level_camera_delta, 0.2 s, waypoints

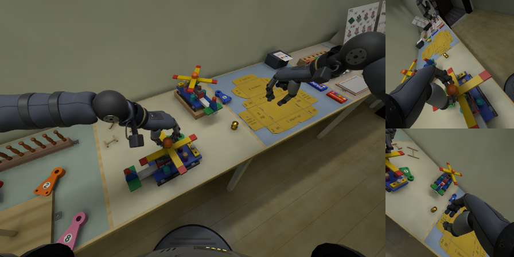R 281 352 404, 0 100 0, -61 0 79, 18, tips 15 31 124, 24 63 125, 6 63 125, -10 40 66, -21 39 59. L -87 442 298, 0 100 -1, -86 0 -51, 24, tips 15 -28 124, 24 -66 125, 5 -66 125, -10 -43 56, -22 -42 51. Base. Head 0 52. Camera 624, 0 78 62, 100 0 0

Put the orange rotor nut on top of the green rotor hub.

R501500499498500501501t500500500i500500500m500501499r500500500l501500500 L500514500500500500484t502476492i498513496m500513494r500501501l500501501 B500500499 E500499
